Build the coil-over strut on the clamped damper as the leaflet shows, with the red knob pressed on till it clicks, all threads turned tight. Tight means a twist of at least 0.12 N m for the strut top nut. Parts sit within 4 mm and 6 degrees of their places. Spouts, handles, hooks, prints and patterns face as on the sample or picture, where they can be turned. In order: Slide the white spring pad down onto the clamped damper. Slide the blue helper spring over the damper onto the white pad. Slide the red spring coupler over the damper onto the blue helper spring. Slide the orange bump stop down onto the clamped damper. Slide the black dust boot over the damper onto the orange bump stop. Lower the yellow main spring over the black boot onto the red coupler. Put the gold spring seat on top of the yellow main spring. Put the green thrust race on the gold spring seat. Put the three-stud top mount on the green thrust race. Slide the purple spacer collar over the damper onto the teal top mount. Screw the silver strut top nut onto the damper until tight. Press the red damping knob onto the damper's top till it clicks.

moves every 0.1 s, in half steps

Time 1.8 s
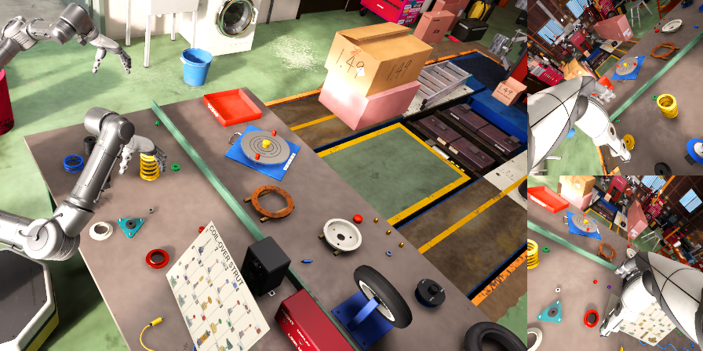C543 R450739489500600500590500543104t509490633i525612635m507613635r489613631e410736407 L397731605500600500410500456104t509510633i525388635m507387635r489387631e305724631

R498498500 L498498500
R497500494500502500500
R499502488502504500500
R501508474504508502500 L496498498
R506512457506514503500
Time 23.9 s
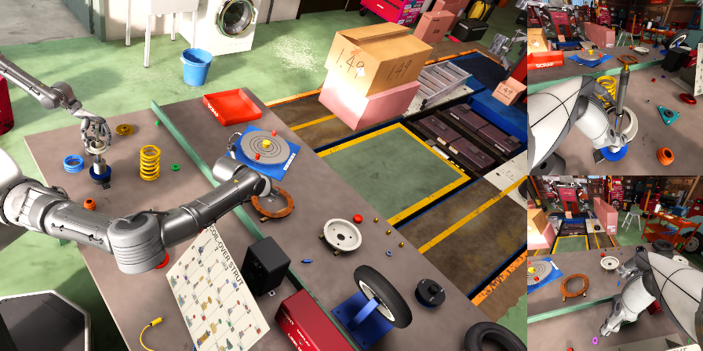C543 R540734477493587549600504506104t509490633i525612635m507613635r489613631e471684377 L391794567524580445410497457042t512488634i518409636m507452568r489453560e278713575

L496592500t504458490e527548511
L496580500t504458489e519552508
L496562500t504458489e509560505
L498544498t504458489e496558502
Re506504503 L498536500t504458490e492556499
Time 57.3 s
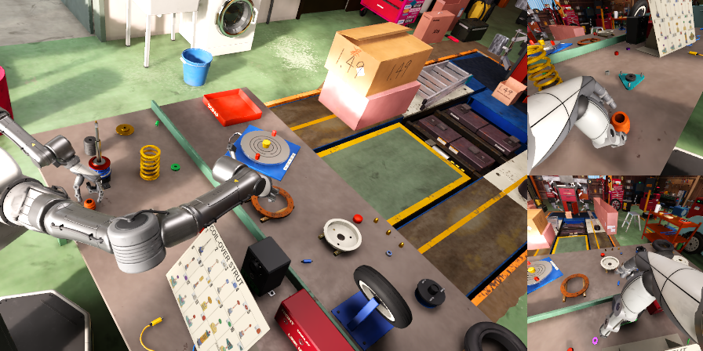C543 R540734477493587549600504506104t509490633i525612635m507613635r489613631e471684377 L393833526509587451402500481035t513485634i516414636m507453580r489456571e280766568

L499524490
L500514496
L500508498
hold
hold
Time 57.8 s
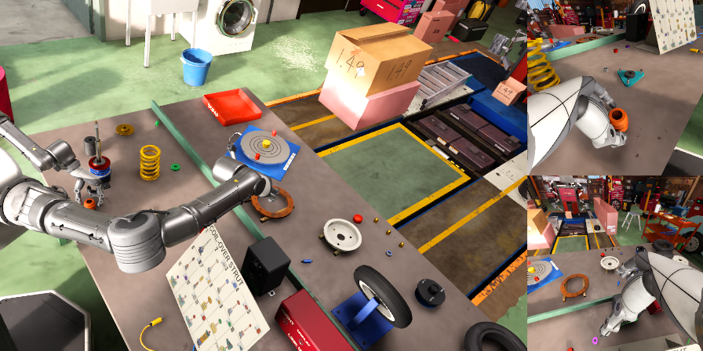C543 R540734477493587549600504506104t509490633i525612635m507613635r489613631e471684377 L393836525510587451402500481035t513484634i516414636m507453580r489456571e280770567

Lt500498500i499502500
Lt501495500i500505499
Lt501492500i500509499
Lt501490500i500510500
Lt502491500i500511500
Lt501491500i500506500
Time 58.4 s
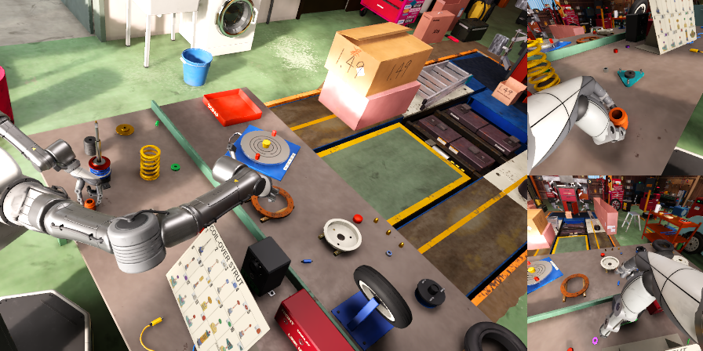C543 R540734477493587549600504506104t509490633i525612635m507613635r489613631e471684377 L393836525510587451402500481021t514476634i516424636m507453580r489456571e280770567

Lt500496499i501506499
Lt501483495i503518494m500500497r500500497
Lt503471490i505531489
Lt503467488i505532487m500500496r500500497
Lt503465488i504533487m500500497r500500497
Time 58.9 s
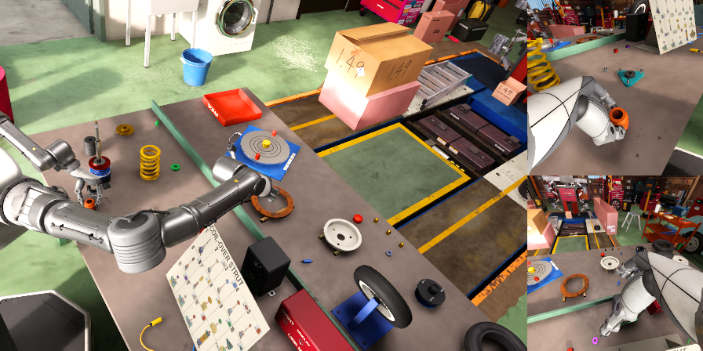C543 R540734477493587549600504506104t509490633i525612635m507613635r489613631e471684377 L393837525510587451402500481019t515474633i520426635m507453576r489456568e280770567

Lt504466488i503533487m500500497r500500497
Lt504467488m500500497r500500497
Lt504467488i497533486m500500497r500499497
Lt504466488i506533487m500500497r500499497
Lt504466488m500500497r500499497
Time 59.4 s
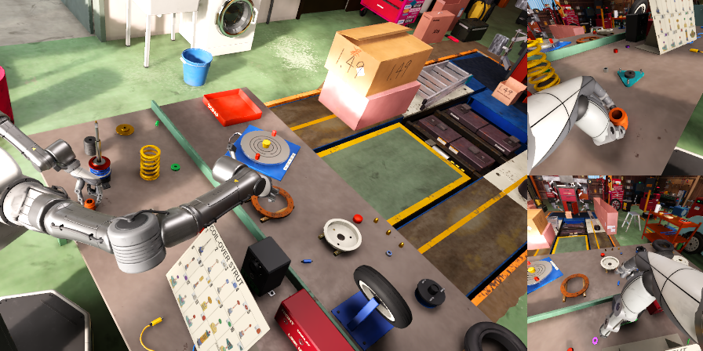C543 R540734477493587549600504506104t509490633i525612635m507613635r489613631e471684377 L393836525510587451402500481019t514474634i516426635m507453572r489455563e280770567

L498492500t504466488m500500497r500499497
L498484500t504466488m500499497
L502468502t504466488r500499498
L505454506t504466488r500499499e512462521
L509436509t504466488
